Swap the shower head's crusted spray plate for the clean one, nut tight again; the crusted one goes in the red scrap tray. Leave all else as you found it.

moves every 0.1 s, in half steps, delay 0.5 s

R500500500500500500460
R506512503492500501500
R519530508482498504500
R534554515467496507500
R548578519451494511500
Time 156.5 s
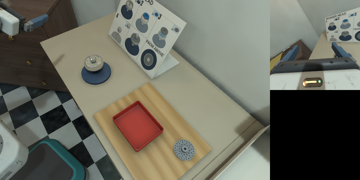C556 R415578379527531591584539462110e324538276

R557592523441492512500
R561598524439492512500
R562600520437492512500
R560598518437492512500
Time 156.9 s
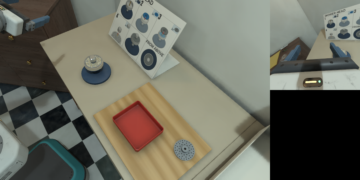C556 R419584380525543587584536459089e329536279

R558596516435492511500
R554594513433492511500
R549594511441494510500
R547596511451494509500
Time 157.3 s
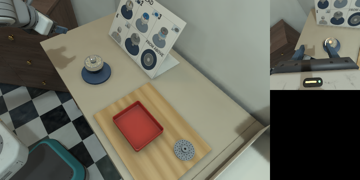C556 R431604385514577562584524451070e352533294

R537586508463496508500
R525566508472496505500
R514538503484498502500
R506516499
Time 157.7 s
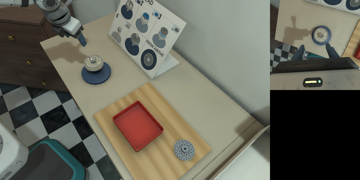C556 R442624388504598522585508448070e374539315

hold
R498498500500500500500
hold
hold
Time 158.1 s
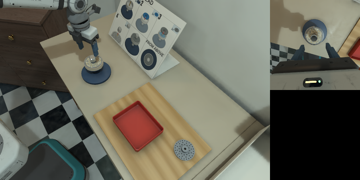C556 R448638390500600500586500449070e386547328

R500510504
R501528512502498500472
R500546516
R499556514500498498500
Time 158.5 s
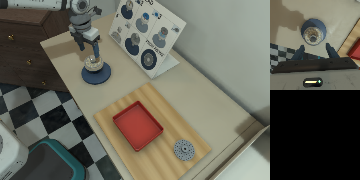C556 R448639390500600500586500449070e387547329

R499550510
R498536504
R500518500502500500500
hold
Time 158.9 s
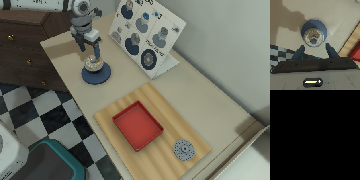C556 R448644392500600501587500450063e388549331

hold
R500498500500500500460
R500498500500500500460
R500500500500500500460
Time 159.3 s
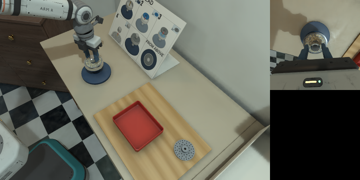C556 R448652393501600500587500450042e390551333

R500500500500500500461
hold
hold
hold
hold
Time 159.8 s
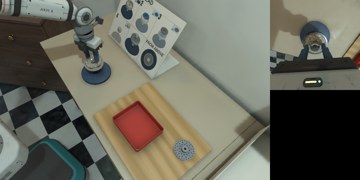C556 R448652393501600501587500450035e390551333

R500498500500454500500
R500498500500408500500
R500496500500386500500
R500496500500386500500
R500496500500386500500
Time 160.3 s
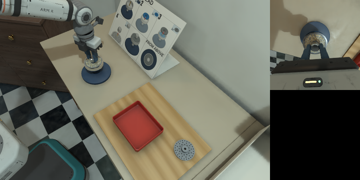C556 R448652393501600501587500450029e390551333

R500496500500386500500
R500496500500386498500
R500496500500386498500
R500496500500386500500
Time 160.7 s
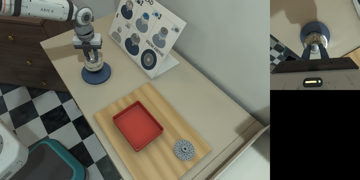C556 R448652393500600501598499520029e390551333

R500496500500384500500
R500496500500384500500
R500496500500386500500
R500496500500386500500
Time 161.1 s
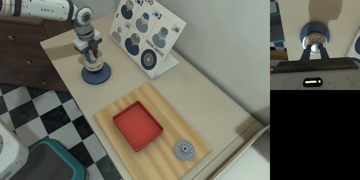C556 R448652393501600501552499585029e390551333

R500496500500386500500
R500496500500386498500
R500496500500386498500
R500496500500386500500
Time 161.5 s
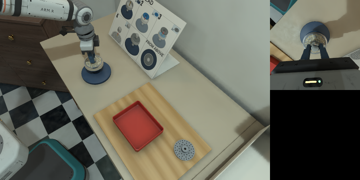C556 R448652393500600501472500596029e390551333

R500496500500386500500
R500496500500384500500
R500496500500384500500
R500496500500386500500
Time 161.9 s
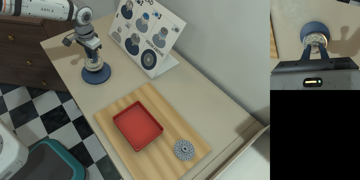C556 R448652393500600501416500554029e390551333

R500496500500386500500
R500496500500386500500
R500496500500386500500
R500496500500386500500
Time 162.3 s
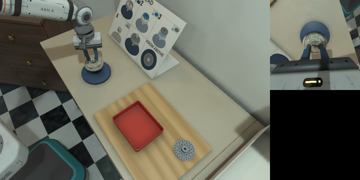C556 R448652393500600500406500465029e390551333

R500496500500386500500
R500496500500384500500
R500496500500392500500
R500496500502432500500
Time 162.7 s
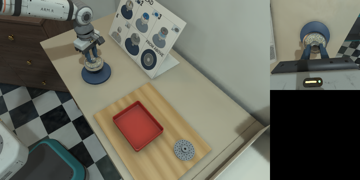C556 R448652393500600500461500408029e390551334

R500496500502474500500
hold
hold
R500498500500500500514
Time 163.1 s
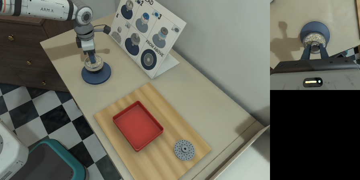C556 R448652393500600500540500408029e390551334

R500500500500508500509
R500500500500546500500
R500500500500588500500
R500500500500612500500
R500500498500616500500
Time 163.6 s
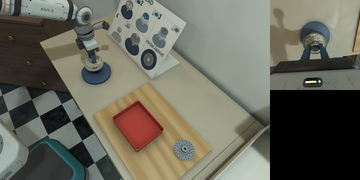C556 R448652393500600500550500414029e390551333

R500500498500616500500
R498500500500616500500
R498500500500616500500
R500500500500616500500
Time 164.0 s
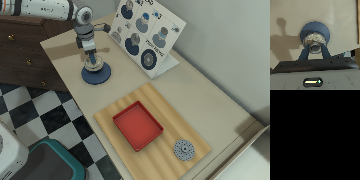C556 R449652393500600500511500401038e390551334

R500500500500616500500
R500500500500618500500
R500500500500618500500
R500498498500616500500
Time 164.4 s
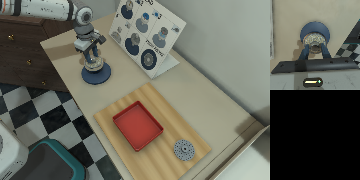C556 R448652393501600501434501425038e390551333

R500498500500616500500
R500500500500616500500
R500500500502616500500
R500500500502616500500
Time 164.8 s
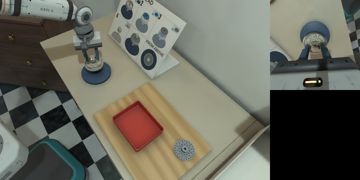C556 R448652393501600501400501500038e390551333

R500498498500616502500
R500500500500616502500
R500500500500616500500
R498500500500616500500
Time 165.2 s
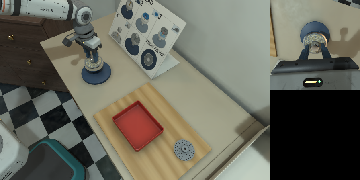C556 R448652393501600500433500574038e390551333

R500498500500616500500
R500500500500618500500
R500500500500618500500
R500500500500608500500
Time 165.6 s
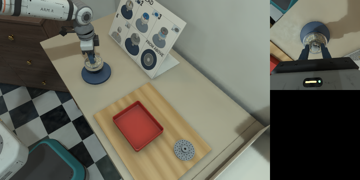C556 R449652393500600501510499600038e390551333

R500498500500570500500
hold
hold
R500500500502500500462
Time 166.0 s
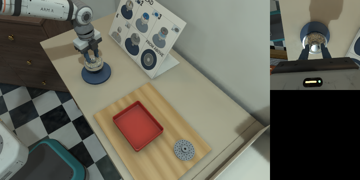C556 R448652393500600500581499559038e390551334

hold
hold
hold
hold
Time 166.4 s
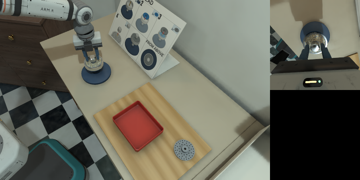C556 R448652393500600500598500521038e390551334

hold
hold
hold
R500498498500452500500
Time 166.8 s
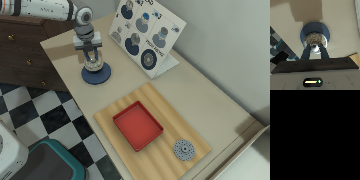C556 R448652393500600501598499521029e390551333

R500498498500406498500
R500496500500386498500
R500496500500384498500
R500496500500384498500
R500496500500384498500
R500496500500384500500
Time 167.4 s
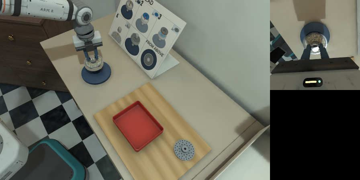C556 R448652393500600501586499551029e390551333

R500496500500382500500
R500496500500382500500
R500496500500384498500
R500496500500384498500
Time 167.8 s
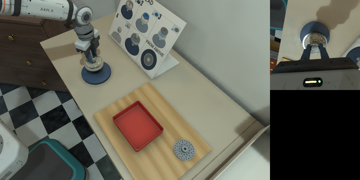C556 R448652393500600501520499598029e390551333

R500496500500384500500
R500496500500384500500
R500496500500384500500
R500496500500384500500
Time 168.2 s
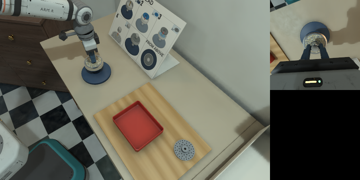C556 R448651393500600501441500580029e390551333

R500496500500382500500
R500496500500382500500
R500496500500384500500
R500496500500384500500
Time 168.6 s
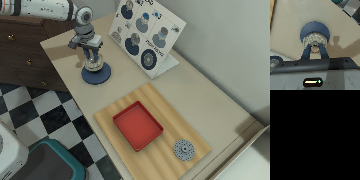C556 R448651393500600501402500520029e390551333

R498496500500384500500
R498496500500384500500
R498496500502384500500
R498496500502382500500
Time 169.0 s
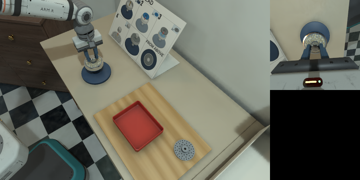C556 R448651393500600500426500433029e390551333

R498496500500390500500
R498496500500430500500
hold
R498496500500496500500
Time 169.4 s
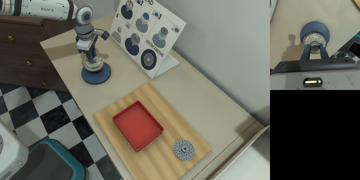C556 R449651393500600500500500400029e390551333

hold
R500492500
R500476498
R504460496
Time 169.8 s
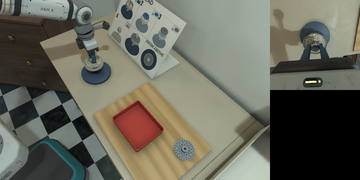C556 R449651393500600500550500414029e390551333

R514454482502506498500
R528460463502514498500
R550486437498522500500
R567504425498528500500
R559508430500528500500
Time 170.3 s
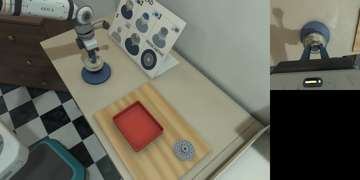C556 R449650393500600500551500414029e390551333

R532506461
R509504491
hold
hold
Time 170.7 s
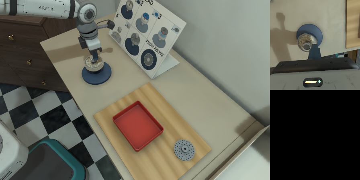C556 R458645382501600501538500408000e392549327

R498494500500544500540
R498492502500590500540
R496488504500610502540
R493488507500610502540
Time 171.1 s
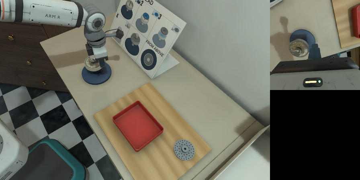C556 R462645377501600501532501405000e394550325

R491490511500612500540
R489490513500612500533
R487490513500612500500
R485490516500612502500
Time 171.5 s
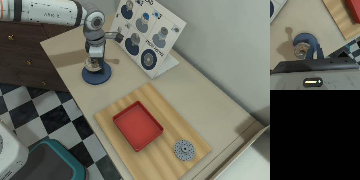C556 R462644377501600501492501400014e393549325

R485490516500612502500
R486492518500612502500
R484494518500610500500
R482494520500610500500
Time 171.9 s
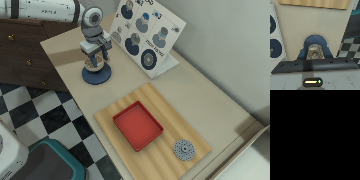C556 R460642380501600501417501445054e392549326

R484494518500612502500
R486494518500612502500
R484496518500612502500
R484498518500612500500
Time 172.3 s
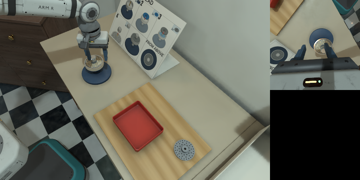C556 R457641383500600501401500512060e391548327

R485500516500612500500
R485500516500612500500
R485500516500612502500
R489498513502610502500
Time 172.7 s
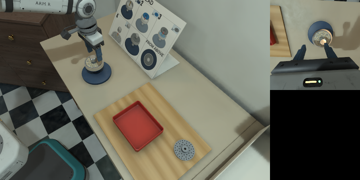C556 R453639387500600501448499585060e389548328

R491500511502610500500
R493500509500612500500
R492500505500612502500
R496500502500604502500
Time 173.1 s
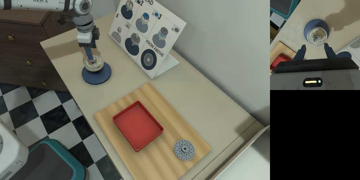C556 R450639391501600501525499597060e388548330

R498498500500566500500
R500498502500526500500
hold
hold
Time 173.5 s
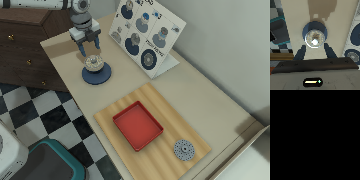C556 R449639393500600501587499549060e387548330

R500518498500500498482
R502536498
R502548498
R502548498
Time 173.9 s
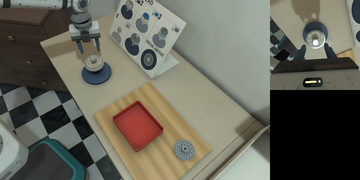C556 R448639393500600501598500521060e387548330

R500538498
R500524500
R500510500
R500504498
